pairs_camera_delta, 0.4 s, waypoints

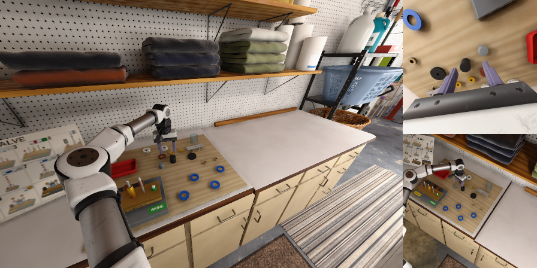R -182 91 724, 0 86 51, -98 11 -17, 58. Base. Camera 557, 0 -86 -51

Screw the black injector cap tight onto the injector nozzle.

position x=+15 y=+0 z=+29 rotation rx=+0.2 ry=-10.0 rz=-5.7 | base forward=+0 left=+0 turn_left=+0.0
